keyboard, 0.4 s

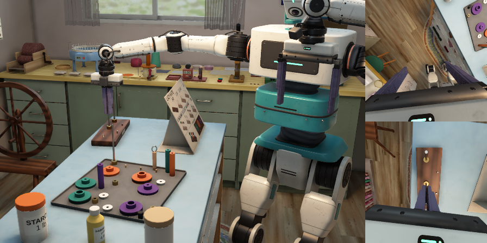R -320 556 1777, 0 100 0, 97 0 -23, 5. L 330 318 1093, 0 100 0, -81 0 59, 128. Base. Camera 1419, 0 32 95, 100 -1 0

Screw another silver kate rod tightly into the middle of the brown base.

R> r1 e46 z11
